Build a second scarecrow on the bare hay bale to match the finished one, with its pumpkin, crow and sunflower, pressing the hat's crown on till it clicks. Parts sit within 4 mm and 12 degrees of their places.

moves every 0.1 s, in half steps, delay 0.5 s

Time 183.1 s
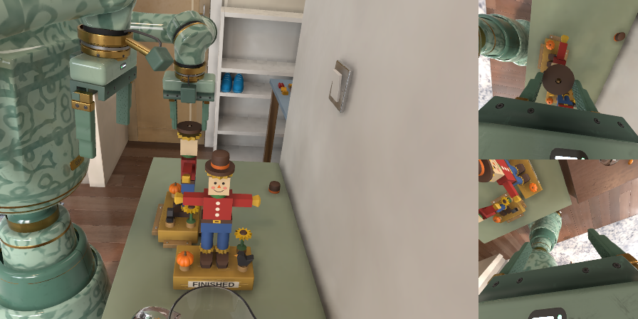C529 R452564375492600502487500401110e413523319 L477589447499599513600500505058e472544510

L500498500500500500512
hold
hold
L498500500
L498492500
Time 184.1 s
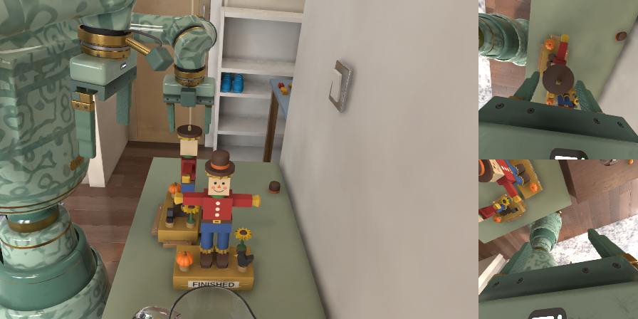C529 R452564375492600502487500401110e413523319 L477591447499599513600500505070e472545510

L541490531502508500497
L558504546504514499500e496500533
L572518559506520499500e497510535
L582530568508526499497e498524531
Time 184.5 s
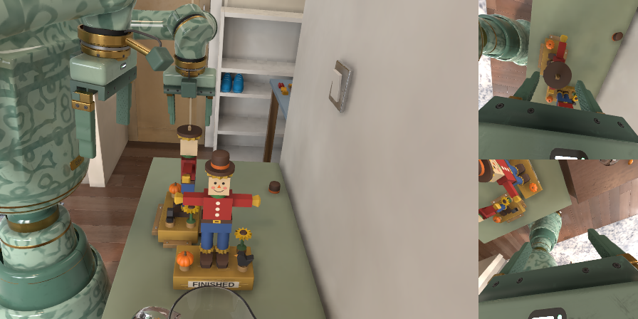C529 R452564375492600502487500401110e413523319 L477584446500599513600500505070e472540510

L584544569510530498494
L582558566510534498500
L574570557511538496496
L569580550511538494500
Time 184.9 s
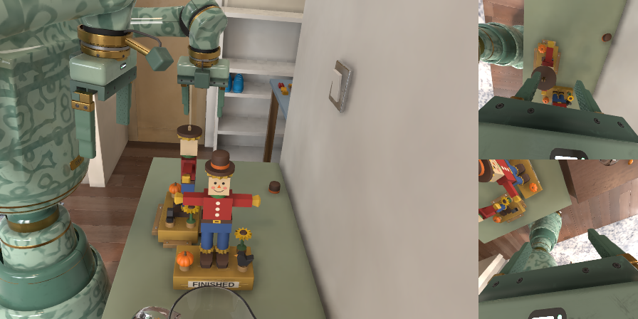C529 R452564375492600502487500401110e413523319 L486582453501599515600500498067e471538514

L561588543511538494496
L557594540511538492500
L554596537509538492500
L554598537508536490500
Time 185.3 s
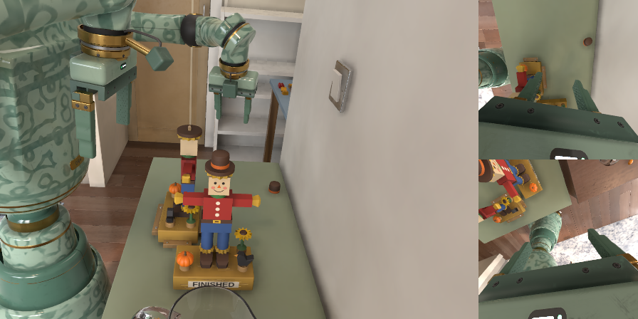C529 R452564375492600502487500401110e413523319 L506593469506597522596501473057e470552520

L556600536508534490500
L556602536506534491500
L553598533506530491500
L548588529504524491500
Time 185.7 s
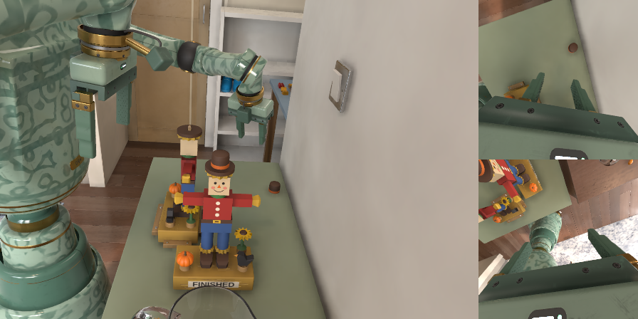C529 R452564375492600502487500401110e413523319 L518610478514595526587501450053e467567520

L537570522501516494500
L523548514
L513526504499502496500
hold
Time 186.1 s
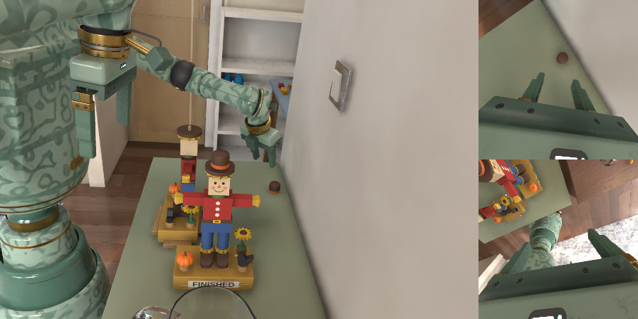C529 R452564375492600502487500401110e413523319 L530632486525593527571501429053e462580520

hold
L498498500
hold
hold
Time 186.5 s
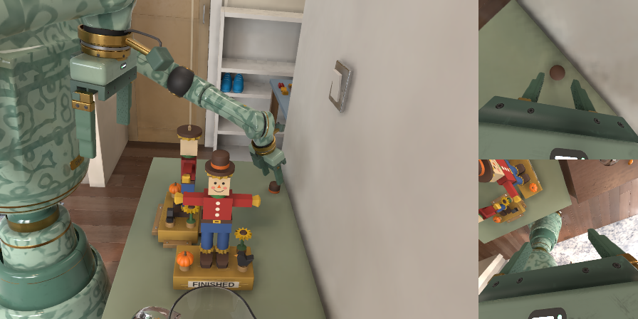C529 R452564375492600501487500401110e413523319 L538649492531592525562501422053e461583515

L501510506
L500522512
L505530513
L510534510
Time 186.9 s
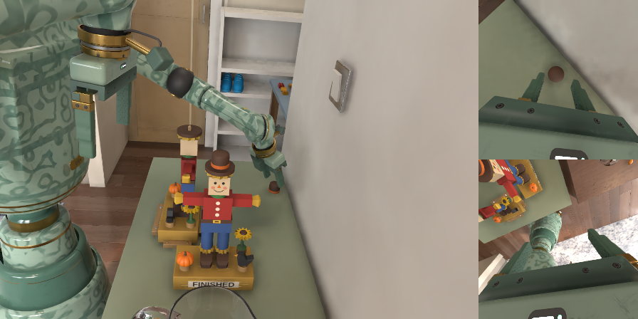C529 R452564375492600502487500401110e413523319 L538649492532591525562500421053e461583515

L509528506
L507518505500500500460
L503508504500500500460
L500500502500500500461
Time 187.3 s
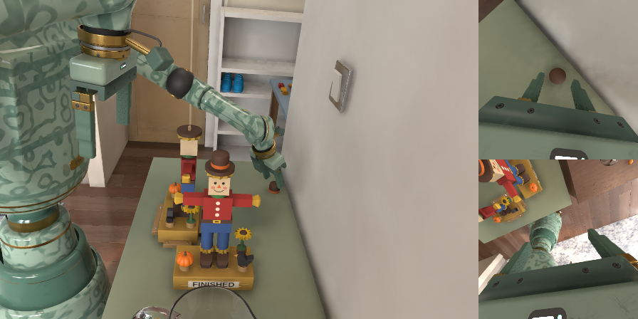C529 R452564375492600502487500401110e413523319 L539653494532591525562500421053e461584514

hold
L500498500
L500486500
L498468498
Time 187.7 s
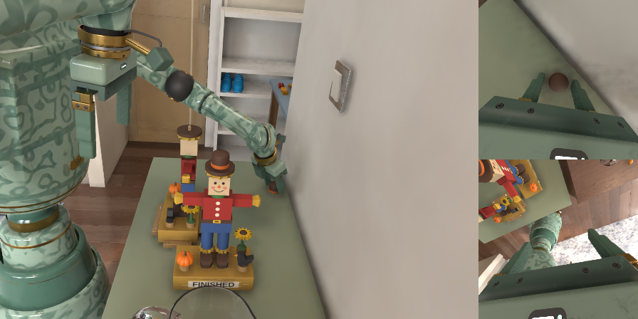C529 R452564375492600502487500401110e413523319 L540658495532591525562500422039e461584510

L491446494
L484430489
L469418477
L455408466500502502500e500482541
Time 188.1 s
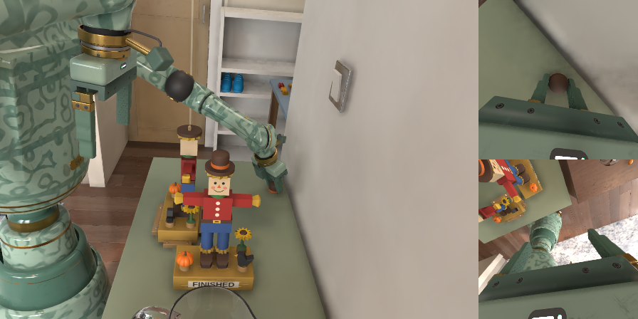C529 R452564375492600502487500401110e413523319 L541658495532591525562500422034e461584510

L447398459500506502500
L445392456500506502500
L440392454500504502500
L438392451500504502500
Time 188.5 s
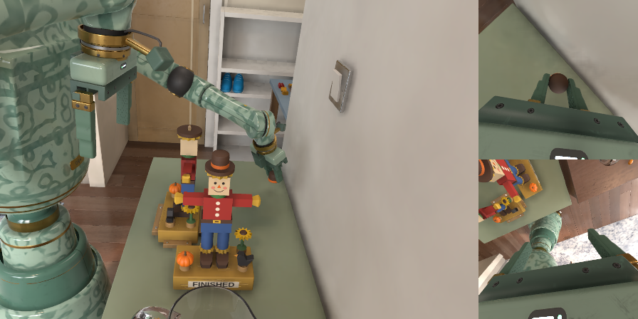C529 R452564375492600502487500401110e413523319 L538645493532591525562500421034e461583517

L431396450500506502500
L425402449500506502500e526432497
L419410446500504502500e530404496
L410418446e529384492
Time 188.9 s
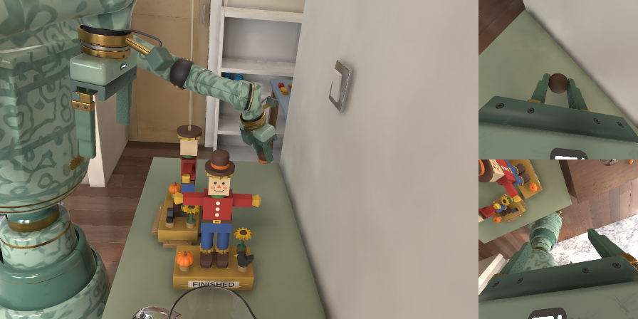C529 R452564375492600502487500401110e413523319 L527623484534591524559499419034e461579525

L402426447501500504500
L398432448
L396442445
L395454441
